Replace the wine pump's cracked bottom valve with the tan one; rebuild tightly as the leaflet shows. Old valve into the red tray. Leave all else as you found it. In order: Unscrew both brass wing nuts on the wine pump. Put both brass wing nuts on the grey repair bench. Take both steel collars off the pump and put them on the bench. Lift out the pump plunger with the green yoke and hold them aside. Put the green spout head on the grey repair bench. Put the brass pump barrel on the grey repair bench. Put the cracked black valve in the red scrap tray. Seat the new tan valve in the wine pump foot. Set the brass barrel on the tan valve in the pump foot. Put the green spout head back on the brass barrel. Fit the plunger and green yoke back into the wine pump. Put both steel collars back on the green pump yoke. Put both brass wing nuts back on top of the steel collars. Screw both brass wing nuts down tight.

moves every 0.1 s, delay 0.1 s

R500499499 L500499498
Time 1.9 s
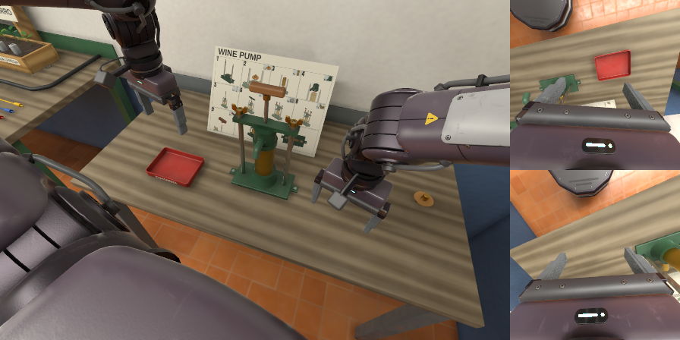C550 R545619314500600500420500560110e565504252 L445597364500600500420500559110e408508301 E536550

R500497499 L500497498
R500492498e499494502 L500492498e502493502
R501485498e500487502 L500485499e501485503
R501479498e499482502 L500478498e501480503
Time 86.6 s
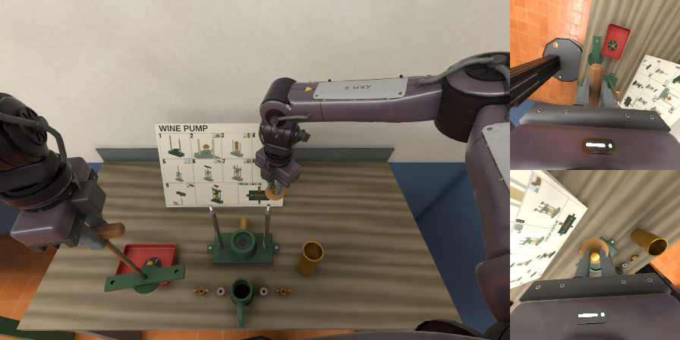C550 R510643348500600500571499430017e572546314 L437594290500600500483500599019e383510240 E490550

R457499479
R466501466e474497502
R477507459e484497501
R488517458e491508501
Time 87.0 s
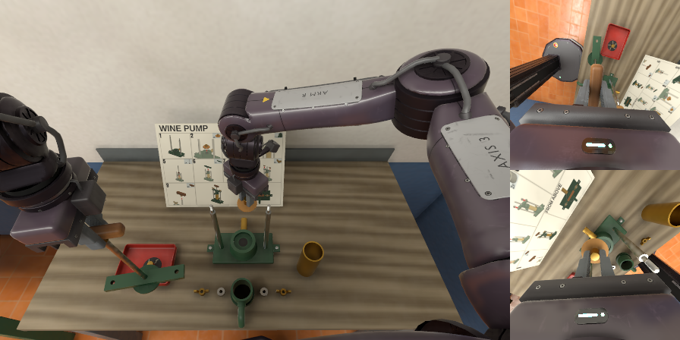C550 R492644337500600500571500430017e558546316 L437594290500600500483500599019e384510240 E490550

R495533470e491520501
R498544485e491530500
R500547494
R501544498
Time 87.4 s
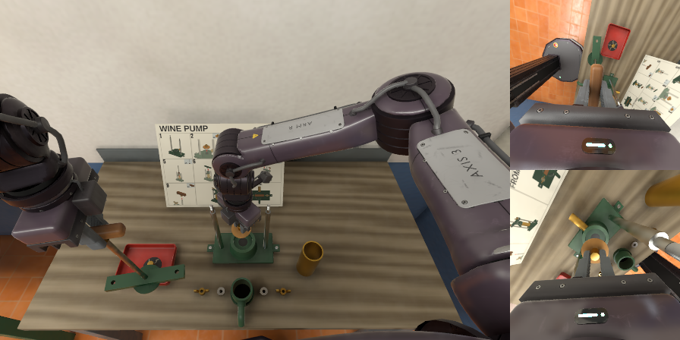C550 R489660326500600500571500430017e554554317 L437594291500600500483500599019e384510240 E490550

R502531499
R502518498
R501508499
R501503499
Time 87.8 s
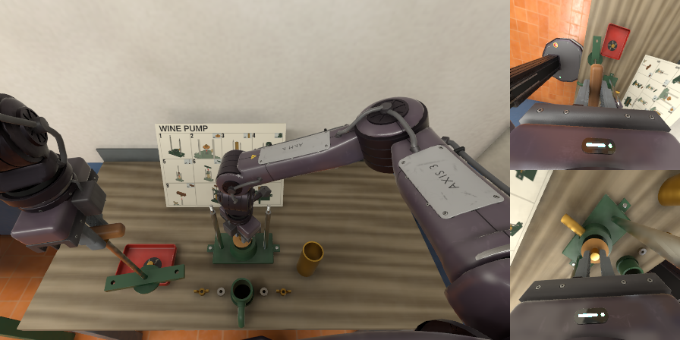C550 R489673326500600500571500430017e551563316 L437594290500600500483500599019e384510240 E490550

hold
hold
hold
hold
hold
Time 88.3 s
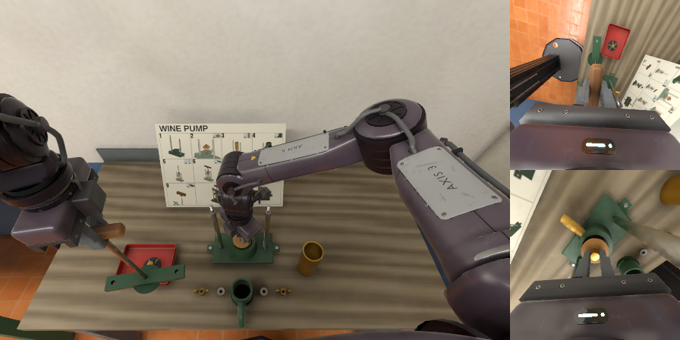C550 R489673326500600500571500430017e551564316 L437594291500600500483500599019e384510240 E490550

hold
R502499499
R503499500
hold
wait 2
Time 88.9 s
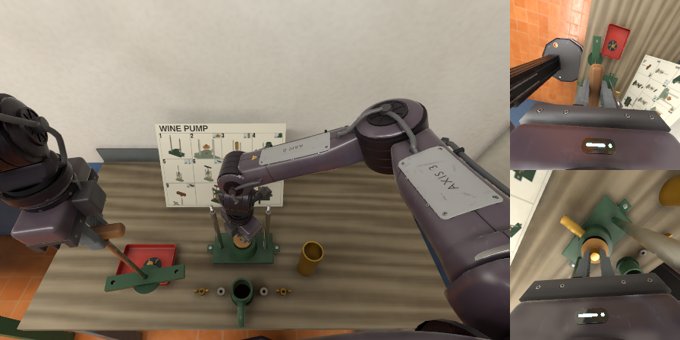C550 R490673326500600500571500430017e551564316 L437594291500600500483500599019e384510240 E490550

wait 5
R501503499500500500495
R501506499
R502508499
R502508499
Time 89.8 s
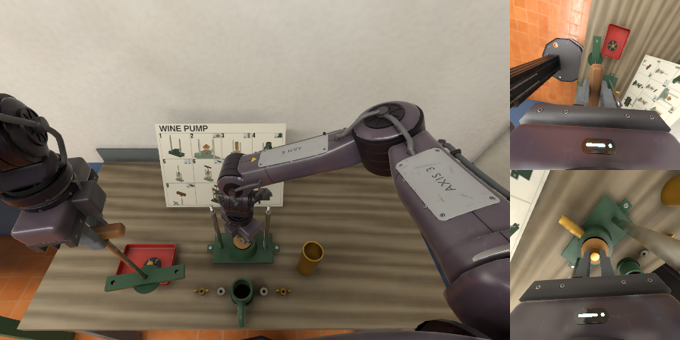C550 R490675326500600500571500430017e551565316 L437594291500600500483500599019e384510240 E490550

R501508498
R501507499
hold
R501500499
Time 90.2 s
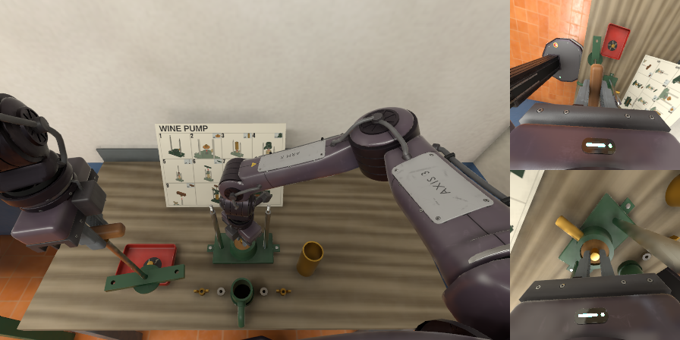C550 R490679326500600500571500430017e550567315 L437594291500600500483500599019e384510240 E490550

hold
hold
R501500499500500500525
hold
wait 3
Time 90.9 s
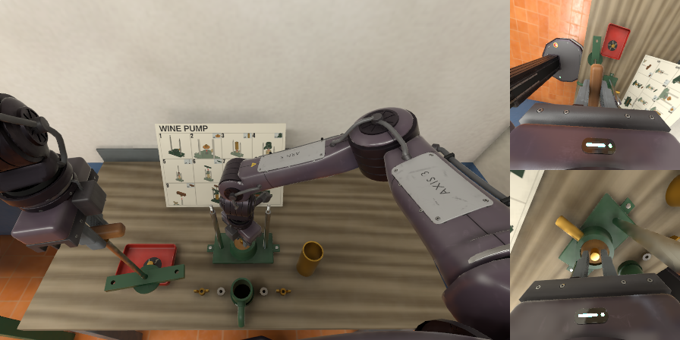C550 R490679326500600500571499430029e550567315 L437594291500600500483500599019e384510240 E490550

hold
R501495499
R501488499
R501477499
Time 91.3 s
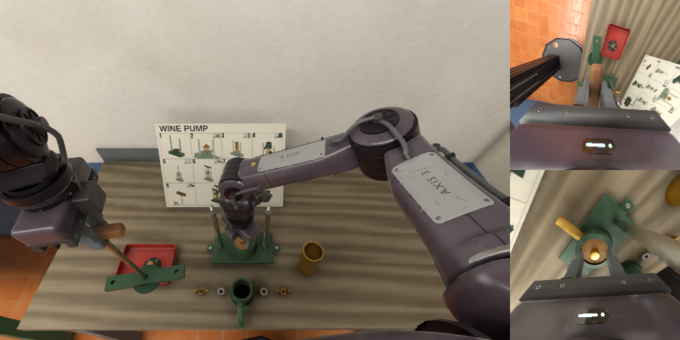C550 R490678326501600500571499430042e550567315 L437594291500600500483500599019e384510240 E490550

R501464499
R503456494e511475503
R504454487e512473502
R508464475500500500538e514480501
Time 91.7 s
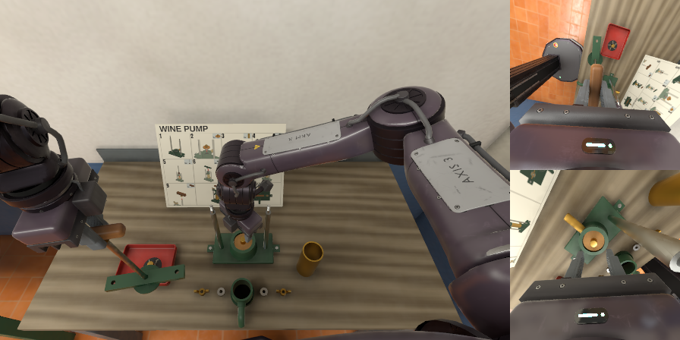C550 R490662325500600500571500430042e554559316 L437595291500600500483500599019e384510240 E490550

R512479463
R521490461
R534496469
R545500482
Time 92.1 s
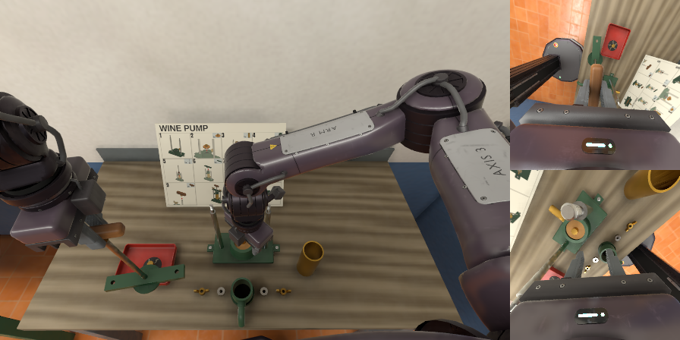C550 R497653310500600500571500430046e562553317 L437594291500600500483500599019e384510240 E490550

R549500495
R550500502e545493486
R550500505e544491482
R548501506
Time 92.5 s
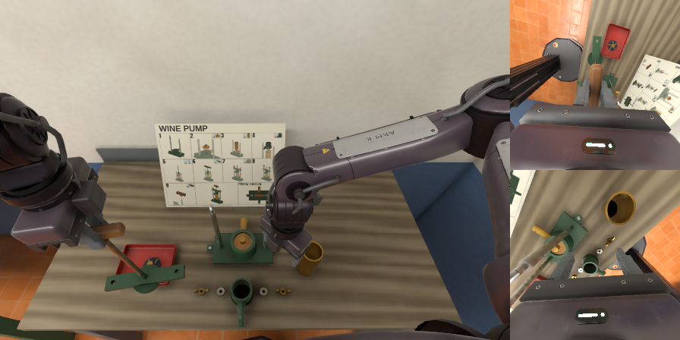C550 R518653309500600500571500430080e581552311 L437594291500600500483500599019e383510240 E490550

R546503506
R538506504
R523508502
R511507501
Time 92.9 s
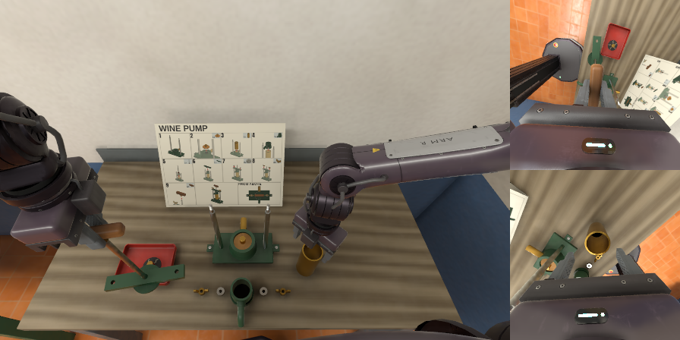C550 R536655311500600500571500430080e599550302 L437594291500600500483500599019e383510240 E490550

R504504501
hold
hold
hold
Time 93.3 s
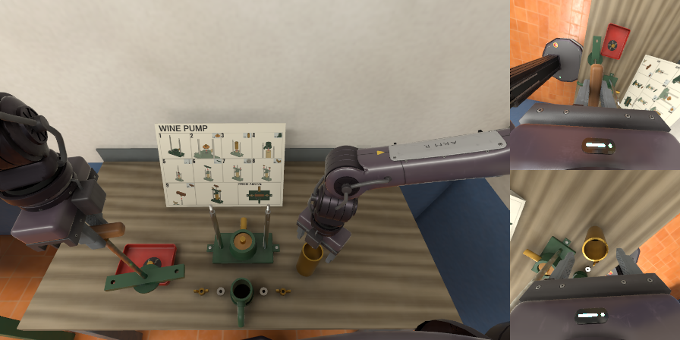C550 R538657312500600500571500430080e601551300 L437594291500600500483500599019e383510240 E490550

hold
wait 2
R499500499
hold
hold
